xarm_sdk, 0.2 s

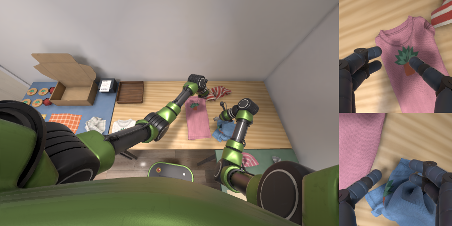R 525 -278 130, 39 2 -92, 54 -81 21, 40, tips 0 -29 145, 12 28 147, -12 28 147. L 659 -110 153, 40 10 -91, -27 -94 -22, 40, tips 0 29 145, 12 -28 147, -12 -28 146. Base. Head 9 63. Camera 97 8 923, 45 7 -89, 15 -99 0
right.set_servo_cartesian([525.0, -278.0, 130.1, 167.0, -19.0, 38.2])
right.set_gripper_position(271)
right.move_thumb(0.0, -29.2, 145.3)
right.move_index(11.5, 28.0, 146.5)
right.move_middle(-11.5, 28.0, 146.6)
left.set_servo_cartesian([658.7, -109.7, 153.4, -166.4, -20.3, -20.8])
left.set_gripper_position(269)
left.move_thumb(0.0, 28.9, 145.4)
left.move_index(11.5, -28.2, 146.6)
left.move_middle(-11.5, -28.1, 146.4)
base.move(0.0, 0.0, 0.0)
head.move(8.7, 63.0)

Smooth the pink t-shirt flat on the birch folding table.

right.set_servo_cartesian([542.4, -273.5, 116.3, 164.6, -16.7, 48.9])
right.move_thumb(0.0, -29.4, 145.3)
right.move_index(11.5, 27.4, 146.4)
right.move_middle(-11.5, 28.1, 146.6)
left.set_servo_cartesian([647.1, -100.7, 140.4, -165.5, -19.1, -27.6])
left.set_gripper_position(270)
left.move_index(11.5, -28.3, 146.5)
left.move_middle(-11.5, -27.5, 146.3)
base.move(-0.3, 0.1, 0.0)
